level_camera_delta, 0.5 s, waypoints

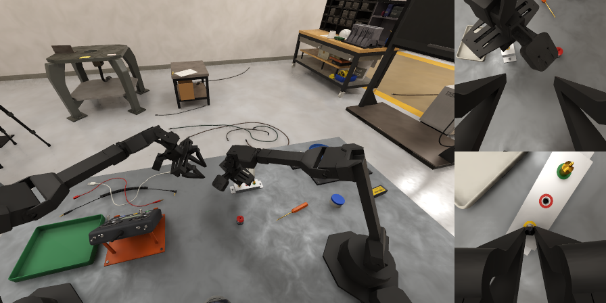R 49 635 511, 13 98 12, 74 -2 -67, 9. L -88 482 446, 61 79 0, -1 1 -100, 50. Camera 676, 0 66 75, 100 0 0

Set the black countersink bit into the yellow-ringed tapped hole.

R498500502500540499491 L500500500
